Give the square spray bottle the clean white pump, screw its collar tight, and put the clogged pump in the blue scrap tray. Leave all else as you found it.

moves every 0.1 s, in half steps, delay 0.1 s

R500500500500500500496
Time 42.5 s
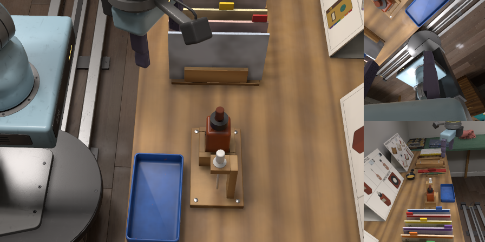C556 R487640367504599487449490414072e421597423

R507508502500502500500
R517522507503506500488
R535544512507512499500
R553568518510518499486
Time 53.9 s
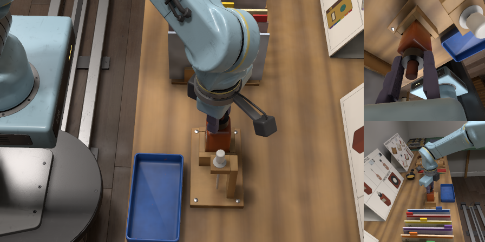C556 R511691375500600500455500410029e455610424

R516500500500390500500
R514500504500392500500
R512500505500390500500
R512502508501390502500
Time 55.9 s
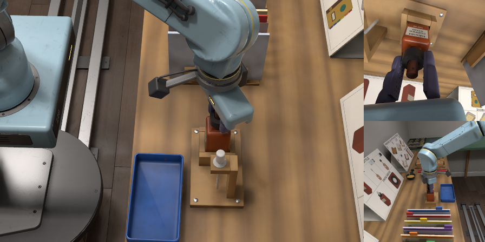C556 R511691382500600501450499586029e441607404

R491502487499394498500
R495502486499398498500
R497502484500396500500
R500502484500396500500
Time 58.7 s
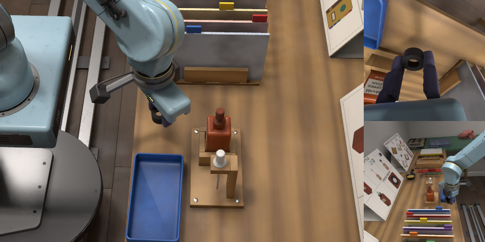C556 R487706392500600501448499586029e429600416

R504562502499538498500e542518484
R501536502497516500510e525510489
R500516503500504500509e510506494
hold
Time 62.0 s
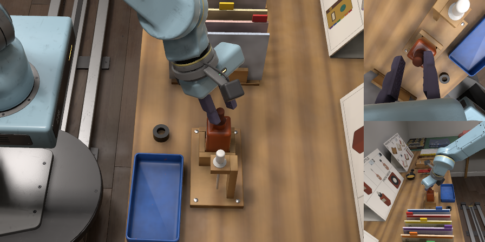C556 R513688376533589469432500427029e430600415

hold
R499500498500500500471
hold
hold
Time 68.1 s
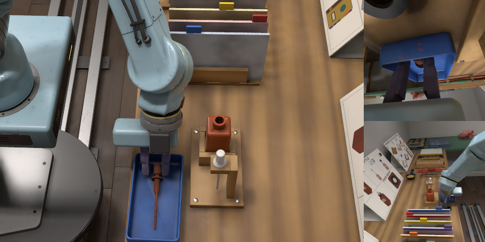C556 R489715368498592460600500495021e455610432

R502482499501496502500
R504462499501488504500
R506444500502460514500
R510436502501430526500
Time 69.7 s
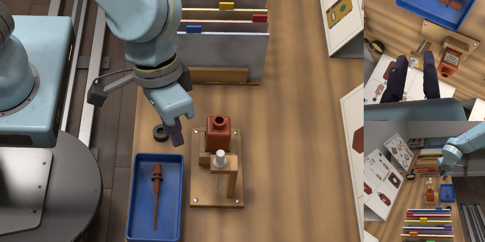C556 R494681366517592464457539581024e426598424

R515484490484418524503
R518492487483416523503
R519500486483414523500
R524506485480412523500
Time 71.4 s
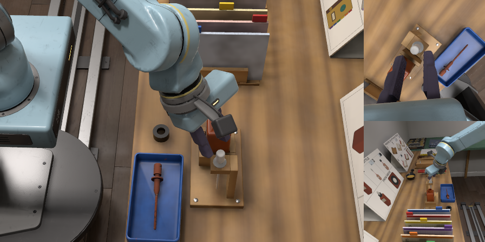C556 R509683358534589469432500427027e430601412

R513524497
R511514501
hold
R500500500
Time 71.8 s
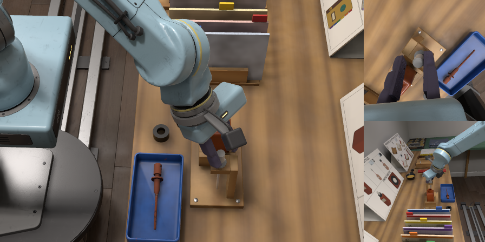C556 R512688357534589469432500427027e434603408

R500500500500500500473
hold
hold
hold
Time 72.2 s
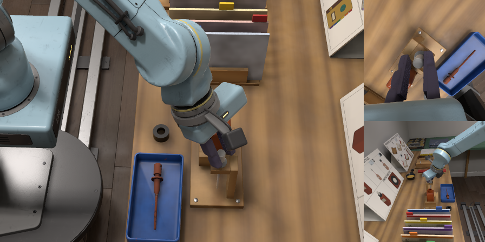C556 R512688357534589469432500427014e434603408

hold
hold
hold
hold
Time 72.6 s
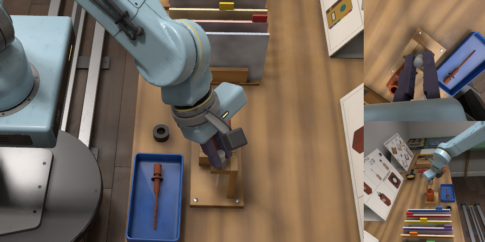C556 R512688357534589469432500427012e434603408

R500486500
R500468500
R498444501
R500424500
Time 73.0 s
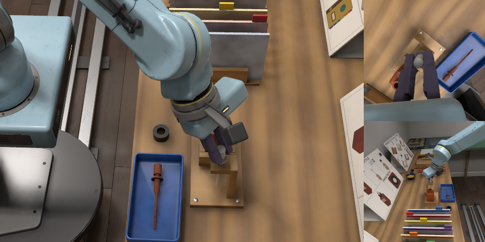C556 R512684357534589469432500427012e433603409

R499414498
R500416500e470492502
R499420511e469494495
R498428523e472494501
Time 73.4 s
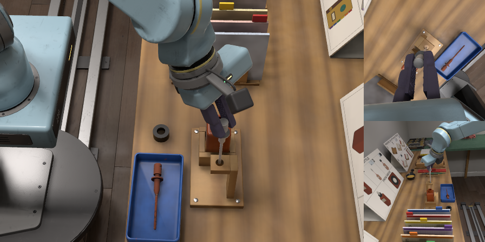C556 R512665358534589469432500427012e427600411

R504454550e480490520
R505482570e486488533
R505506575
R503520567
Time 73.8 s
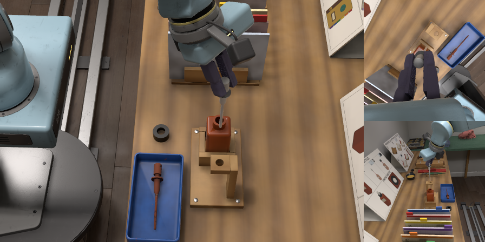C556 R513657370534589468432500427012e422598415

R502528538
R501530513
R500522500
hold
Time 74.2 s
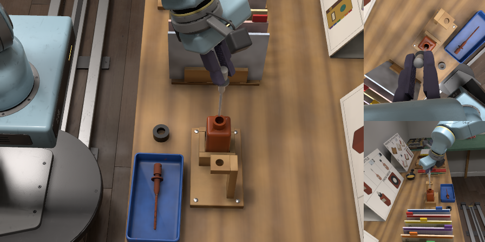C556 R513663376533589469432500427012e422598419

hold
hold
R500514500
R502532499
R502552499
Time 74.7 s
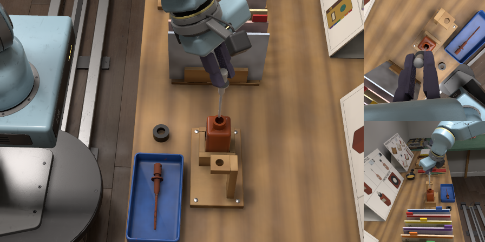C556 R513664376533589469432500427012e422598418

R500562500
R498564501
R500558500
R499550498
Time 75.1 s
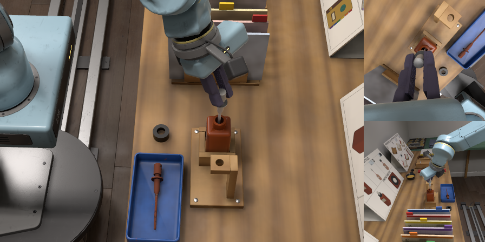C556 R513677376533589469432500427012e425599415

R500540500
R500530500
R500522500500500500514
R500510500
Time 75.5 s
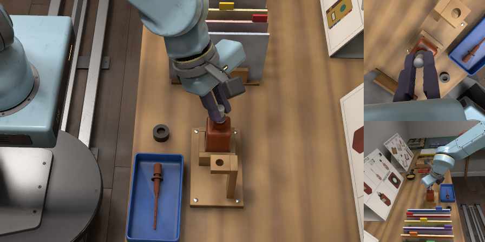C556 R513686376533589469432500427012e429600413

hold
hold
hold
hold
R493486501502504499500
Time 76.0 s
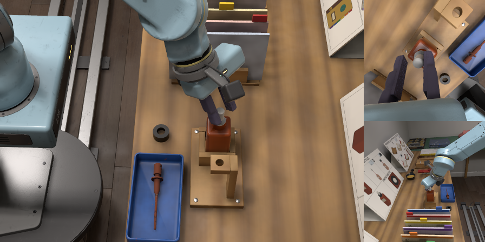C556 R513688376533589469432500427026e429601412

R483472504506514498506
R460462519519536494500
R443464532533560492508
R426480540540582494500
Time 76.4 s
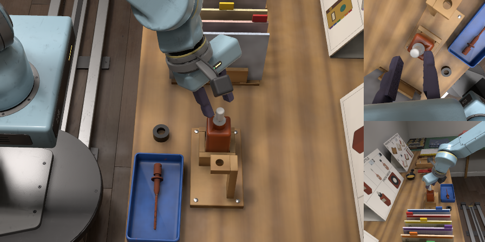C556 R508683378531590470423506437032e424599416

R424504540544594499504
R425520542544602502500
R435528538540604503500
R458546531531598505500
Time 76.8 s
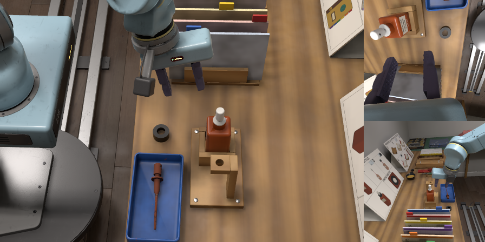C556 R492682386517597483402518504041e417596424

R477560523524588506500
R492572518519584507500
R501578513514582507500
R508580509511576506500e554522456
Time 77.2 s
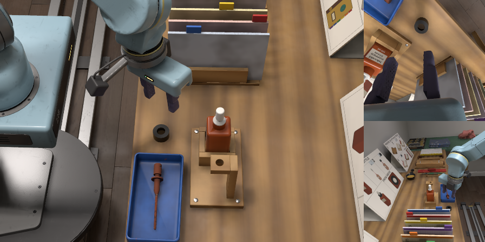C556 R486694392506600495429508570041e421597421

R507566508510562505500
R505544503505542503500
R503522503501522502500
hold
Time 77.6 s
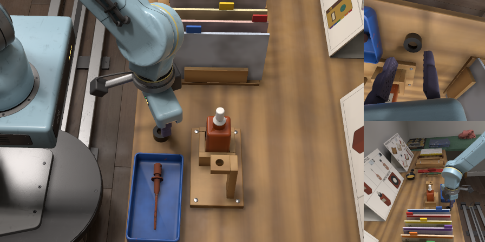C556 R487708394500600500467500594041e431601413

hold
hold
R500508500
R499520498
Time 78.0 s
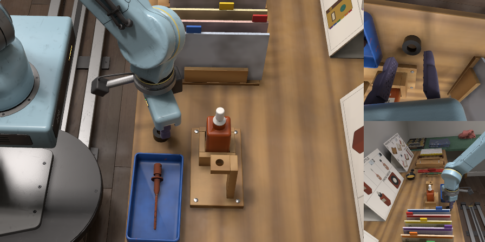C556 R487709394500600500470500595041e432602413

R500532497
R500538497
R502530496
R502518493
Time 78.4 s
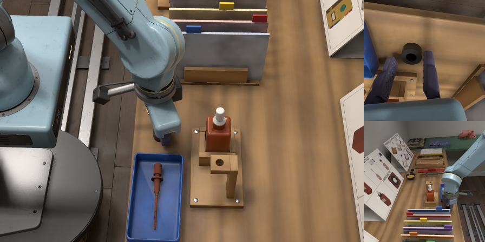C556 R487715393500600500470500595041e436604410

hold
hold
R500500500500500500460
hold
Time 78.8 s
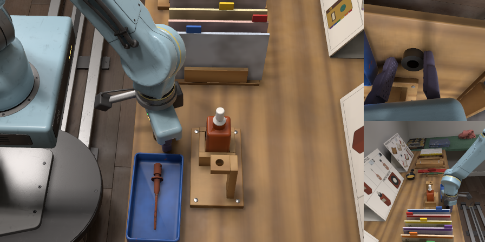C556 R487717392500600500470500595041e437605409

hold
hold
hold
hold
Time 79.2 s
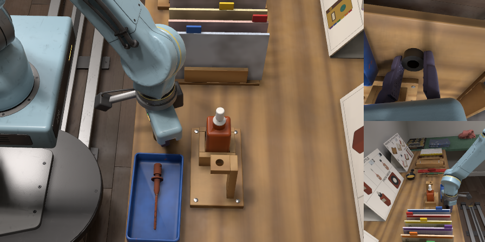C556 R487717392500600500470500595029e437605409

hold
hold
R500484500
R499464498500496500500
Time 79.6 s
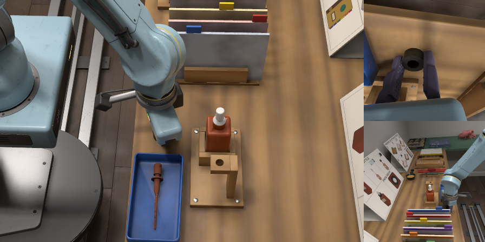C556 R487717392500600500470500595029e437605409

R496436498500478500500
R496412498500456500500
R495392497500442500500
R495388494500436500500
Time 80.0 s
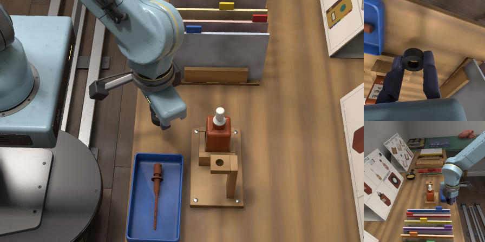C556 R487701392501600500449500586029e429601414

R505396488501426502500e458488516
R520404480501416502500e477498488
R548436464500406500500e507510454
R573470453500400500500
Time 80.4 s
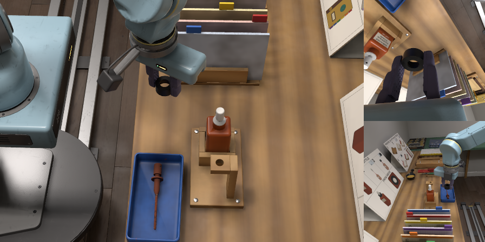C556 R489679389500600500410500543029e419598417

R590494445498398501500
R589506449500408500500e563550405
R563518466500438500500e546542428
R530526482500472500500
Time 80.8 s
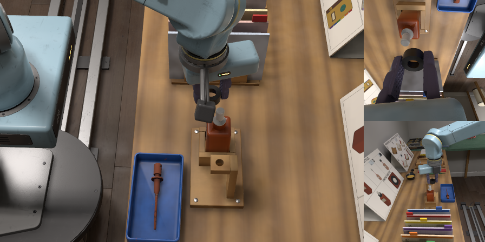C556 R508678378500600500404500474029e430605399

R509518498499490498500
hold
hold
hold
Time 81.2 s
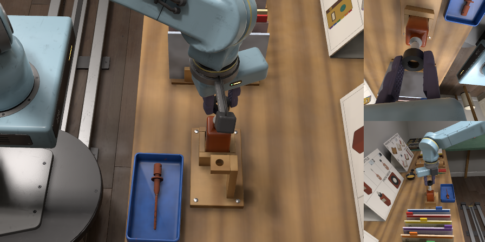C556 R510681377500600500406500466029e433608395

R500514500
R500528500
R502536499
R500536500500498500500
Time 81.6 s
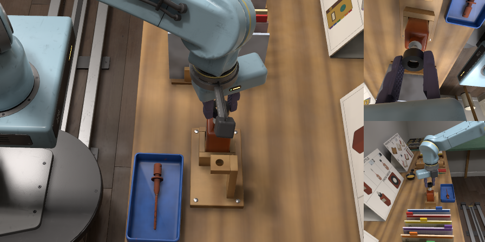C556 R510685377500600500406500466029e434609394

R502524499500482500500
R502512496500468500500
R502506496500462500500
R502504496500460500500
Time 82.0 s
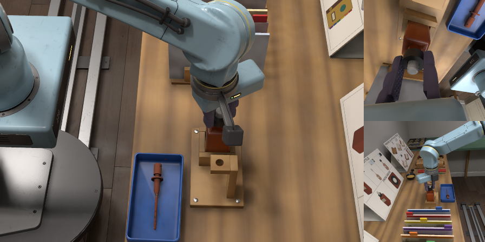C556 R510689376500600500413500451029e435611391

R502504496500460500500
R503504497500462500500
R503508497500474500500
R502508499500488500500
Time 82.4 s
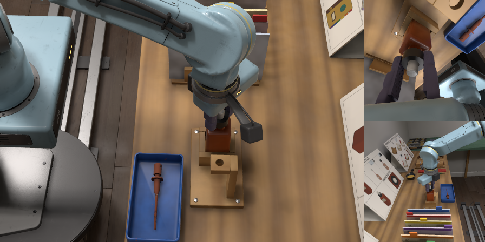C556 R511690376500600500430500428029e435612389

R499506498500496500500
hold
hold
R498504501498524501500
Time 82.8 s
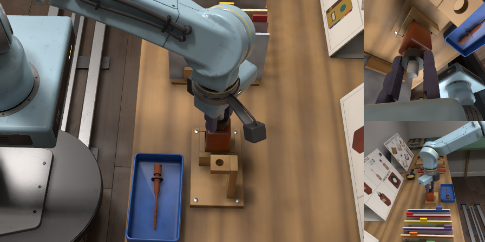C556 R511691376500600500433500426029e435612388

R495504504500552500500
R494504508500578500500
R495504510500598500500
R498504513501606502500
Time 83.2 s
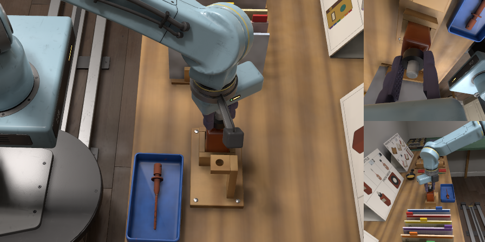C556 R510691377500600500408500461029e435611391

R498504513500608500500
R501504513500606500500
R505502512500606500500e510494521
R506504510501604502500
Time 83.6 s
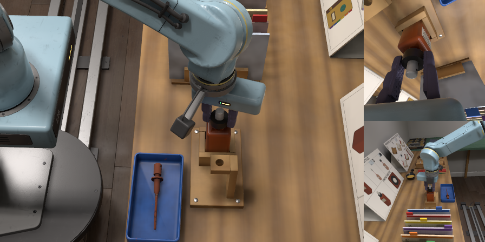C556 R510691380501600500408500539029e437608398

R508504509501604502500
R509504508500606500500
R511504506500608500500
R513504502500608500500
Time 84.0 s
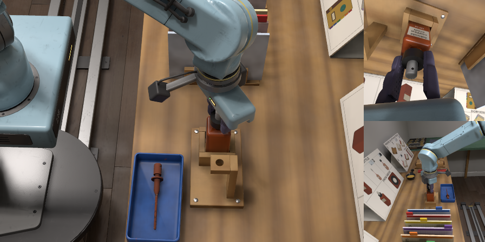C556 R512691382501600500462500592029e440608402

R514504501501610502500
R513504499501610502500
R513504497500610500500
R510504494500608500500
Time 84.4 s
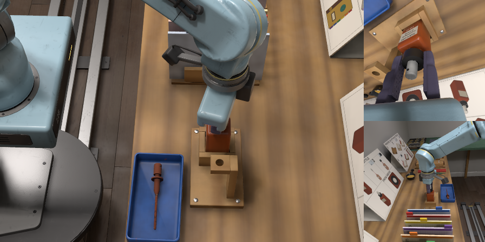C556 R515691381500600500541500591029e444608407

R509504492500608500500e515506508
R508504491502608499500
R505504488502610499500
R504504489500606500500
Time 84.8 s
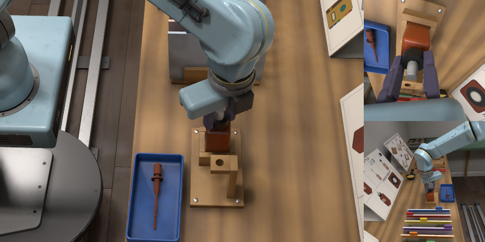C556 R516691379500600500595500533029e448609409

R501504489500606500500
R498504489499608498500
R495504488499610498500
R494504490499608498500
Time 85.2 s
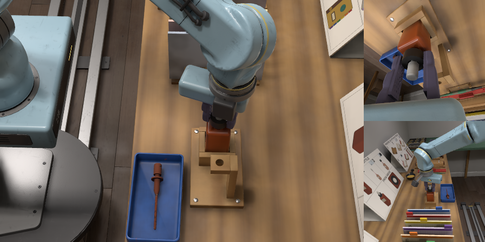C556 R516691377500600500589500455029e451610413

R492504491499608498500
R489502494499610498500
R488502495499608498500e502498517
R487502498499608498500e502498517
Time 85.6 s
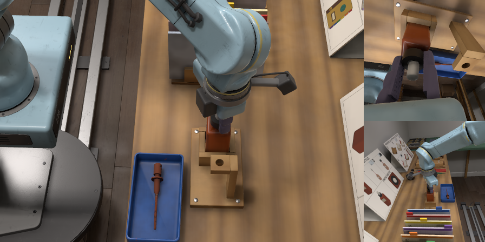C556 R514691375500600500528500404029e453610417

R487502501499608498500
R488502505499606498500
R490502506499604498500
R492502507500590500500
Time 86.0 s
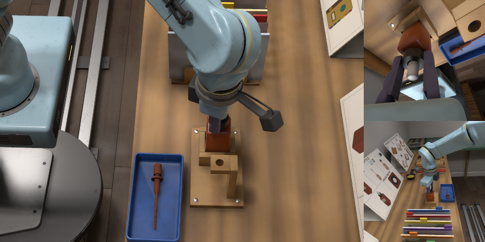C556 R511691375500600500450500413029e453610422

R494502505500568500510e517506535
R497502503499538498509e518506532
R500500503497514500500
R500500500
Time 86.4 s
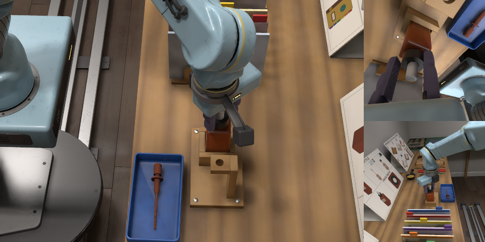C556 R510692376500600500419500442038e456610428

hold
hold
R500500494500474500500e506504500
R501500489501444502500
R506500489501416502500
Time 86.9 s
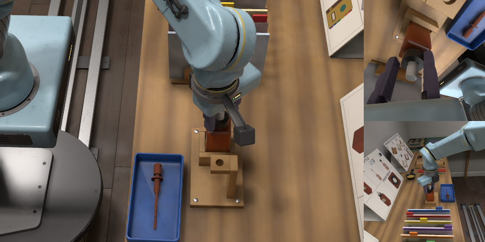C556 R510692376500600500423500436038e457611429

R512498489500398500500
R516500494500388500500
R519500497501386502500
R518500500501386502500
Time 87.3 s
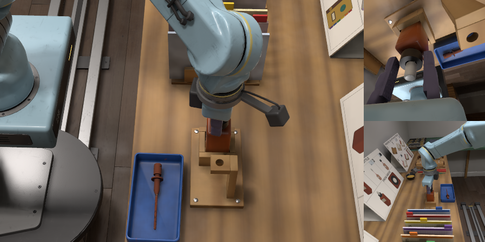C556 R512692374500600500486500401038e456611423

R517502504500388500500
R516500510500388500500
R513500512498388501500
R510502515498386501500
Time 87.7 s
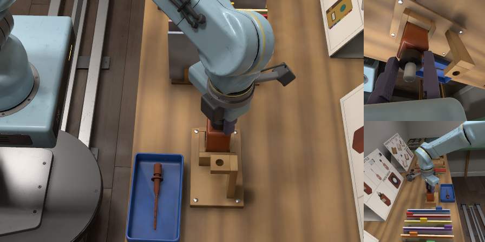C556 R516691375500600500566500425038e455611418

R506500516501388502500
R503500519501386502500
R500500518500386500500
R495500518500388500500
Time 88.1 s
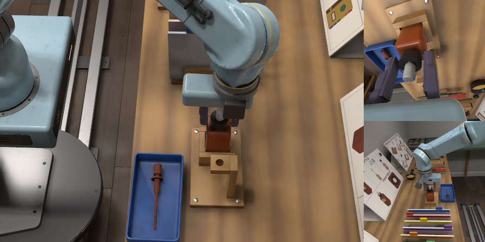C556 R518692378500600500600500503038e452610414

R490500516500388500500
R489500512500390500500
R486500512498390501500
R484500506498392501500
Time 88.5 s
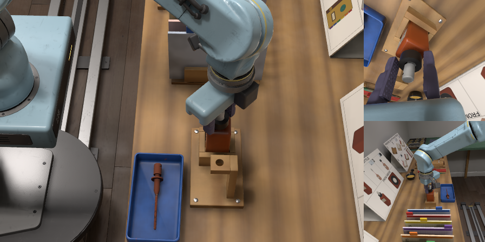C556 R516692382500600500564499577038e448609411

R483500504500394500500
R483500499501396502500
R482500497500396500500
R485500495500398500500
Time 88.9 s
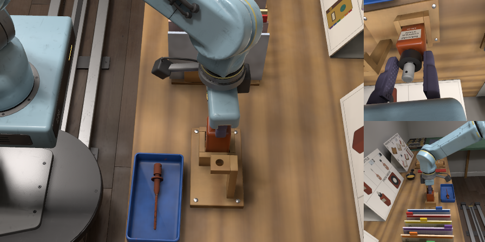C556 R512692383500600500487500599038e444607408

R486498491500396500500e480500475
R488500489500398500500e481502472
R488502486500398500500
R492500485500396500500
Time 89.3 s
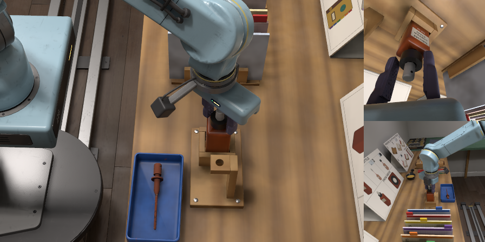C556 R509692381500600500421500561038e439607403

R497500484500398500500
R498500483500396500500
R503500482500398500500
R507500483500398500500
